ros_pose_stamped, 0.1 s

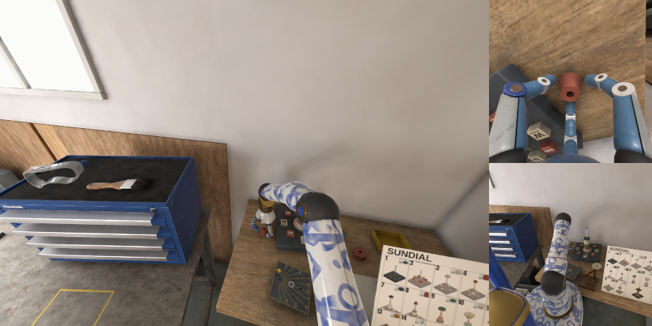R 590 201 28, 0 -1 -100, 81 58 -1, 52, tips 0 -34 147, 29 17 147, -29 17 147. Base. Camera 28 172 772, 82 19 -53, 23 -97 0
pose: {position: {x: 0.5897, y: 0.2009, z: 0.0283}, orientation: {x: 0.457, y: 0.889, z: -0.005, w: 0.004}}
gripper: {position: 0.0518}
thumb: {thumb_x: 0.0000, thumb_y: -0.0341, thumb_z: 0.1471}
index: {index_x: 0.0295, index_y: 0.0167, index_z: 0.1466}
middle: {middle_x: -0.0291, middle_y: 0.0171, middle_z: 0.1467}
base: {forward: 0.0000, left: 0.0000, turn_left: 0.000}

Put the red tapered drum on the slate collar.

pose: {position: {x: 0.5895, y: 0.2010, z: 0.0285}, orientation: {x: 0.457, y: 0.889, z: -0.005, w: 0.004}}
gripper: {position: 0.0480}
thumb: {thumb_x: 0.0000, thumb_y: -0.0301, thumb_z: 0.1471}
index: {index_x: 0.0265, index_y: 0.0157, index_z: 0.1466}
middle: {middle_x: -0.0261, middle_y: 0.0151, middle_z: 0.1467}
base: {forward: 0.0001, left: 0.0001, turn_left: 0.000}
